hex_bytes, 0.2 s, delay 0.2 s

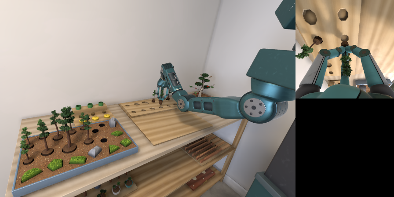R 140 380 976, -1 100 0, -5 0 -100, 0, tips 0 -7 152, 8 5 153, -7 4 152. Base. Camera 477, 4 37 93, 99 -10 0

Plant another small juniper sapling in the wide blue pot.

6569707B58027FD794FFF800800800800800800800800800800800800
